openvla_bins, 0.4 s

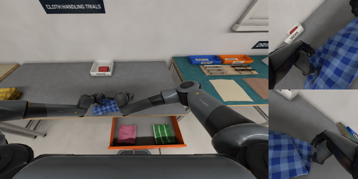R -59 92 749, 1 60 80, 32 -76 57, 38, tips 17 19 123, 26 74 124, 6 74 124, -15 75 121. L -277 106 765, 0 61 79, -5 79 -61, 58, tips 17 -9 124, 27 -84 125, 6 -84 125, -16 -85 122. Base. Head 0 52. Camera 1484, 0 -62 -79

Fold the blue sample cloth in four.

128 128 128 128 128 128 102 128 128 128 128 128 128 128 128 128 128 128 128 127 131 125 128 128 128 242 128 134 127 128 126 129 128 118 127 127 124 128 128 128 128 128 128
